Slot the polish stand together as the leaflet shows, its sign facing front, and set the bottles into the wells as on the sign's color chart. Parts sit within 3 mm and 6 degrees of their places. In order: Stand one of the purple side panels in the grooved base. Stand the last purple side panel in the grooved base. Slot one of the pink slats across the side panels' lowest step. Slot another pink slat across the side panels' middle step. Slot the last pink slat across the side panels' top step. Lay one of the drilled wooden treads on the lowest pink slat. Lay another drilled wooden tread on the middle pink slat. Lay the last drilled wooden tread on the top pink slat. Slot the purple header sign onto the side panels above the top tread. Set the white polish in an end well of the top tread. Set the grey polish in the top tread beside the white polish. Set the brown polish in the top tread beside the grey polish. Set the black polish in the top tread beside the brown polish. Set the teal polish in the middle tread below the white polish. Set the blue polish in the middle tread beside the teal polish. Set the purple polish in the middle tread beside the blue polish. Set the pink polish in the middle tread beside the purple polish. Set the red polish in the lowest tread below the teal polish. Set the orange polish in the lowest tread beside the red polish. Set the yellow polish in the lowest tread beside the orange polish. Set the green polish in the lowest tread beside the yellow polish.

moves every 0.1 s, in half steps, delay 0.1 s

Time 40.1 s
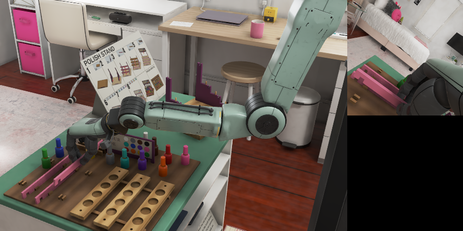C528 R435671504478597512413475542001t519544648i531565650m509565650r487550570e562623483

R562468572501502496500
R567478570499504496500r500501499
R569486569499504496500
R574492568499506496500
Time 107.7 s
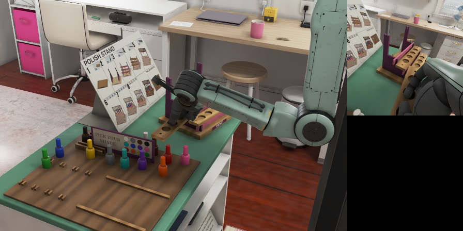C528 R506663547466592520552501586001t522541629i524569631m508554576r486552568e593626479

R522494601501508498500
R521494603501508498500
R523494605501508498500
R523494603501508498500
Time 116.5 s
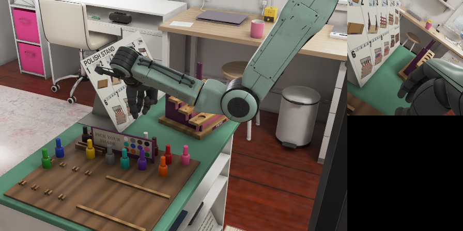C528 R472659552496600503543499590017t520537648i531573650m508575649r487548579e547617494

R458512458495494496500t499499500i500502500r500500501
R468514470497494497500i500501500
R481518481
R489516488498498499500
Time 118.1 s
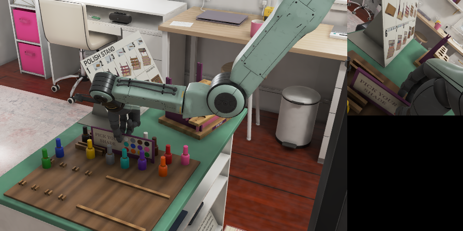C528 R461674540500600500537500593017t519538648i531574650m508574649r487548580e538613492

Rt500502500i500497500m500498500
Rt500504500i500495500m500496500
Rm500496501
Rt500503501i500495500m501496501
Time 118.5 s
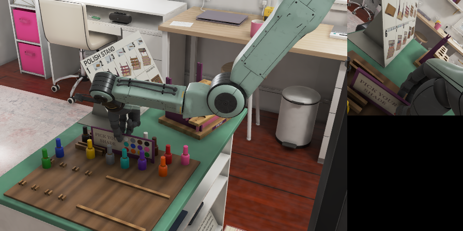C528 R461674541500600500537500593011t519541648i531571650m508571649r487548580e538613492

Rt500503500i500495500m501496500
Rt500504500i500495500m500495500
Rt500505500i500495500m500494500
Rt500499500i500499500m500495500
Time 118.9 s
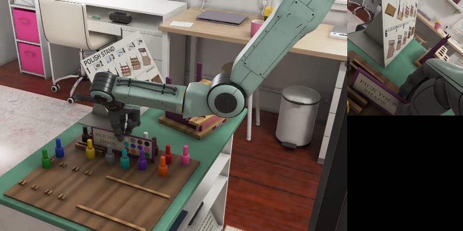C528 R461674541500600500537500593004t519543649i531566650m508566650r487548580e538613492

Rt501504499i499497499m500499499
Rt501510497i499496498m499498498r500500497
Rt501515495i499494498m499497497r500500496
Rm499496497
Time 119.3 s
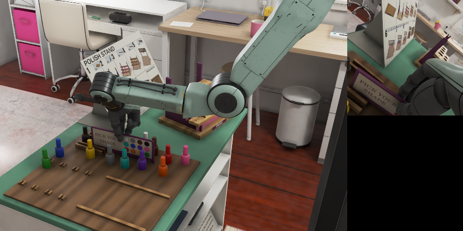C528 R461674541500600500537500593002t519544649i531565650m508565650r487549578e538613492

R499498497i498492497m500494497r500500497
R499488497r500500497
R500472500r500500497
R501460503t501513496r500500497
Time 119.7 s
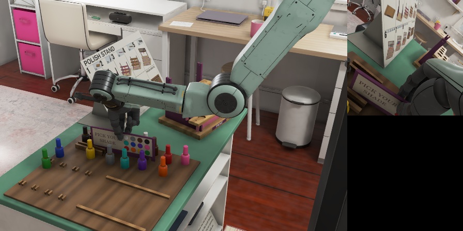C528 R461671540500600500537500593001t519544648i531564650m509565649r487549573e538613492

R507448509498496499500r500501497
R516438516498490499500
R524430528498484499500i499493498r500501497
R533428539497478497500
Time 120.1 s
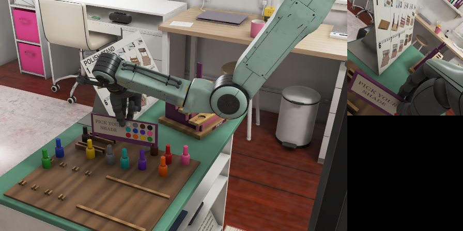C528 R465657544500600499530501595001t519544648i531564650m509565650r487550570e542615493

R543434553498472495500
R549442561499468497500r500502499
R550450568501466498500
R551456573501466498500
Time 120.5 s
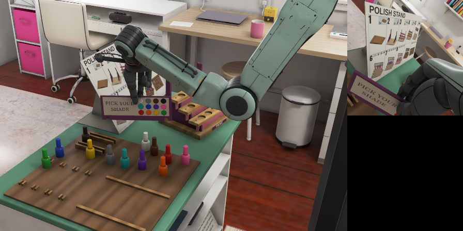C528 R475643557503600498507502600001t519544648i531564650m509565650r487551568e550618497

R552462575502466501500
R552464577501466503500
R552468577502466501500
R551468579504466501500
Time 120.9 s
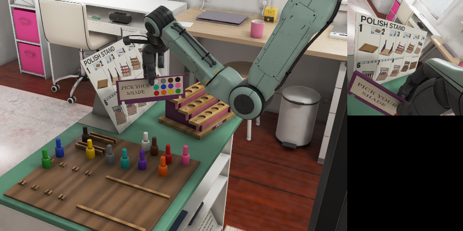C528 R485635572502600499483502599001t519544648i531564650m509565650r487552568e556619501

R553468580503466503500
R553468580501466503500
R553470580502466501500
R552472582502466501500
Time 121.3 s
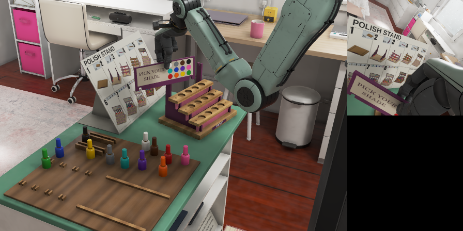C528 R499627592501600500454500589001t519544648i531564650m509565650r487552568e561618512

R550476581503466503500
R548480580503468503500t502514496r499500499
R544486575501470503500
R536492566501472503500
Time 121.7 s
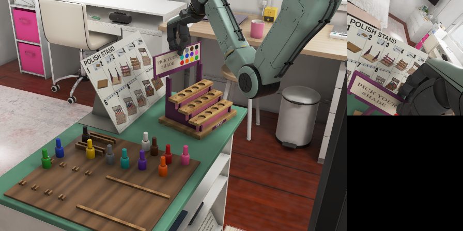C528 R509622610499600502433498574001t519545649i531564650m509565650r486552567e565614526

R528498554501478503500
R522502541502484501500
R515506529502490501500
R511512518501494503500
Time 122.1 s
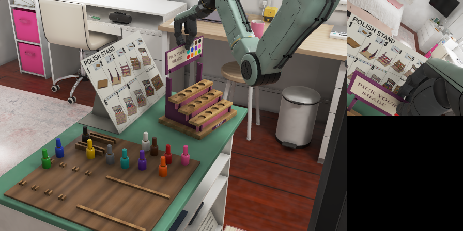C528 R514622620498600502424497564001t519545649i531564650m509566650r486552567e567610534

R506512508500496500500
R501506503
R500502500502500501500
hold
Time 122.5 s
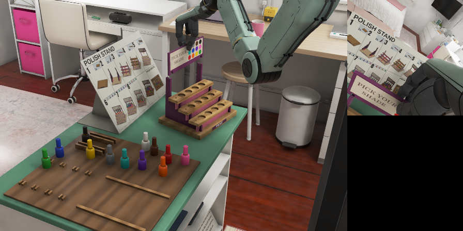C528 R515624622498600502422497563001t519545649i531564650m509566650r486552567e568610534

R499502497
R498504499500502500500
R498506499499504502500
R498508499499506504500
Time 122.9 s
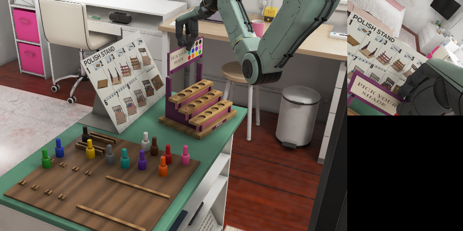C528 R515624622497600502423496564001t519545649i531564650m509566650r486552567e568610534

R500510500499508504500
R500512500
R500514500502502501500
R500512500502502501500
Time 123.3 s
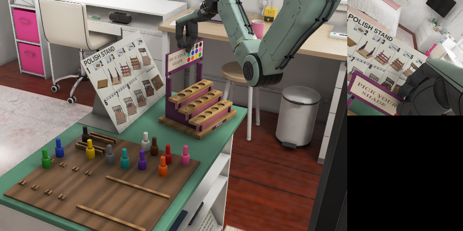C528 R515627622495600502426495567001t519545649i531564650m509566650r486552567e569611532

R500506500
Rt503513496i498493497
hold
hold
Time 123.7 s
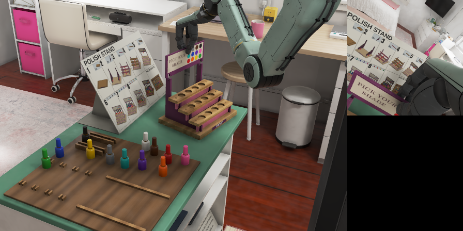C528 R514627622495600502426494567001t520545649i531564650m509566650r486552567e569612531

R500500500498500499500
R502502501
R502508501
R500514500
